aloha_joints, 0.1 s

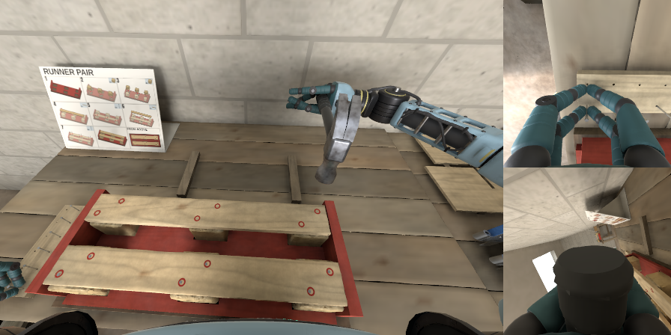R joints 88 56 -94 83 5 51 -80, 579 -118 257, 22 98 0, -31 7 -95, 0, tips 19 22 128, 19 31 141, -19 7 138, -19 -12 140. L joints 92 133 -103 115 -93 82 -21, 182 560 12, 0 -5 -100, 100 -5 0, 0, tips 19 6 131, 19 -8 131, -19 -8 131, -19 8 131. Torso joints 623. Base. Head 0 50. Camera 129 1 506, 64 0 -77, 0 -100 0
[1.613, 2.325, -1.796, 2.010, -1.630, 1.425, -0.364, 0.00, 0.019, 0.006, 0.131, 0.019, -0.008, 0.131, -0.019, -0.008, 0.131, -0.019, 0.008, 0.131, 1.531, 0.970, -1.642, 1.443, 0.082, 0.885, -1.389, 0.00, 0.019, 0.022, 0.128, 0.019, 0.031, 0.141, -0.019, 0.007, 0.138, -0.019, -0.012, 0.140, 0.623, 0.000, 0.000, 0.000, 0.002, 0.880]

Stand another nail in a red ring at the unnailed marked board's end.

[1.610, 2.332, -1.775, 2.015, -1.621, 1.441, -0.367, 0.00, 0.019, 0.006, 0.130, 0.019, -0.006, 0.130, -0.019, -0.006, 0.130, -0.019, 0.005, 0.130, 1.549, 0.971, -1.657, 1.446, 0.075, 0.883, -1.338, 0.00, 0.019, 0.056, 0.090, 0.019, -0.029, 0.121, -0.020, -0.001, 0.136, -0.019, -0.012, 0.140, 0.623, 0.000, 0.000, 0.000, 0.000, 0.881]
